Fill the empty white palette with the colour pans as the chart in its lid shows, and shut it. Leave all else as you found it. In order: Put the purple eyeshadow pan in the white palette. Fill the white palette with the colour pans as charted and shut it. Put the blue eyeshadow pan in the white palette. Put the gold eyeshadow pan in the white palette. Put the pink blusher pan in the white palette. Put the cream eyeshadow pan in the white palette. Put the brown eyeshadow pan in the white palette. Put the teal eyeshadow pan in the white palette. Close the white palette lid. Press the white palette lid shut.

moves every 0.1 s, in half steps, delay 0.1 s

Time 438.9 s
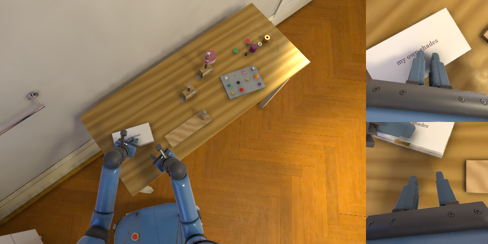C574 R470813303455579543569500573035e516792205 L443817320522582553593500462014e414788214

L500540500
L500542500
hold
hold
hold
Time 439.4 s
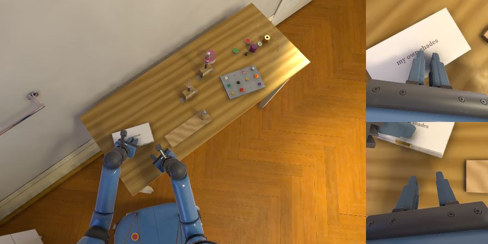C574 R470812303455579543569500573035e516792205 L443818320522582554593500462014e414788213

hold
L500528500496500501500
L500516500498500500500
L500502500500500500500
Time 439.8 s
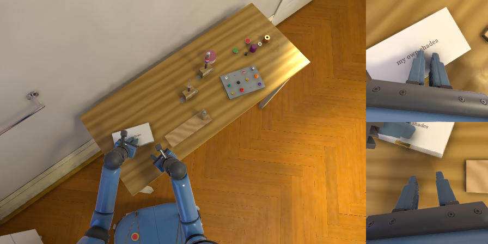C574 R470813303455579543569500573035e516792205 L443818320522582554593501462014e414788213

L498486498500500500540
L494466489500500500540
L490450478500500500540
L488444467500500500540
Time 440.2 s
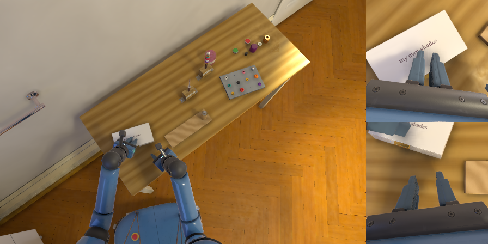C574 R470813304455579542569500573035e516792206 L442813319522581554593500462015e414788212

L487444465500500500540
L486450467498500500540
L488456471498500500540
L490466478500500502540
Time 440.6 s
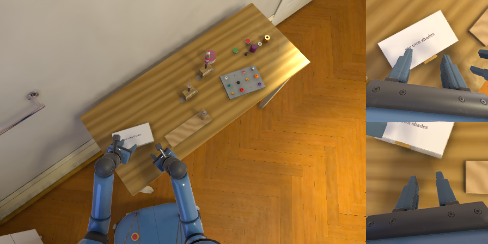C574 R470813304455579542569500573035e516792205 L439801311522582554593500462055e413789209

L493478484500500502533
L497490493
L498498500
L500500500
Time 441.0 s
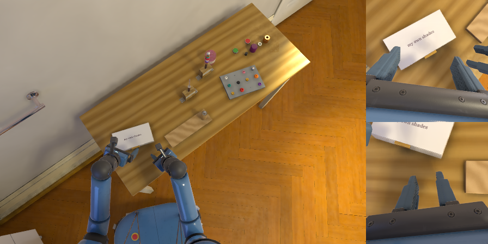C574 R470813304455579542569500573035e516792205 L438797308521582553593501462094e413789209

hold
hold
hold
hold
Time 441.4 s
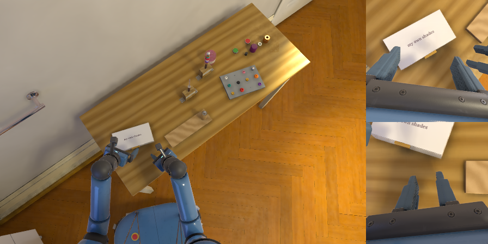C574 R470813304455579542569500573035e516792205 L438797308521582553593501462094e413789209

hold
hold
hold
hold
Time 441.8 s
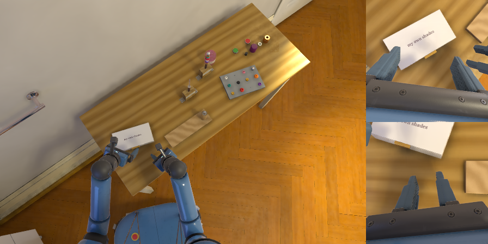C574 R470813304455579542569500573035e516792205 L438797308521582553593501462094e413789209

done
